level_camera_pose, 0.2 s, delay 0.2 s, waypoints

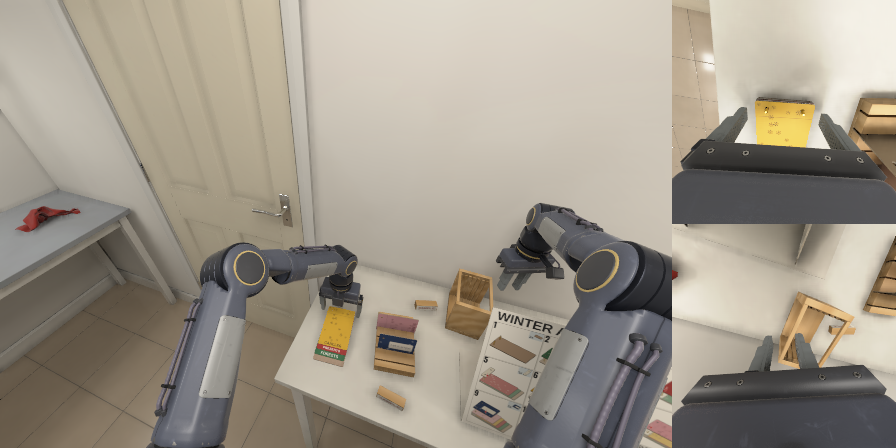R 478 575 469, 0 100 0, -100 0 -3, 32. L 15 736 502, 0 100 0, 97 0 -26, 104. Base. Camera 774, 0 61 79, 100 0 0
R619644367500600500400500497032 L504684375500600500597500474104 B500500500

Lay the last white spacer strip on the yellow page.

R619648367 L491662375513599501599487489108
